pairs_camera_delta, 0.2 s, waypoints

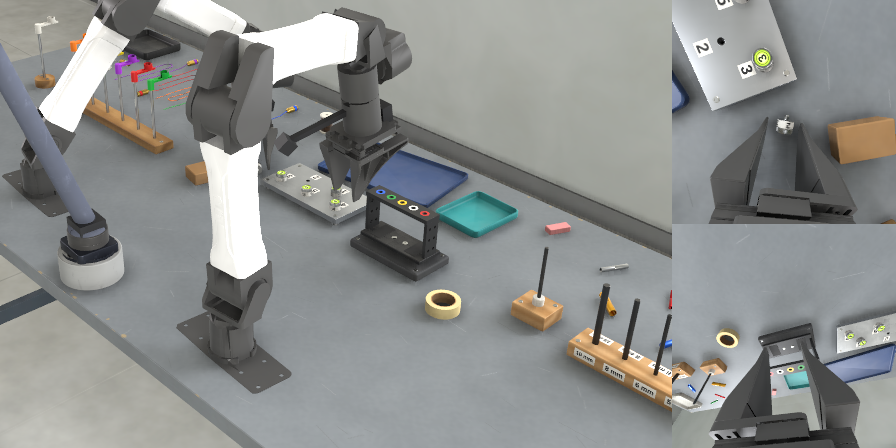R 15 -54 1512, 10 80 60, -64 -41 65, 42. L -151 -112 1891, 9 99 14, -97 12 -19, 40. Camera 885, 3 -86 -51

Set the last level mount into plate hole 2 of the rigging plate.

R: position x=+0 y=+0 z=+0 | L: rotation rx=+0.0 ry=+0.0 rz=-0.1 grip=-15
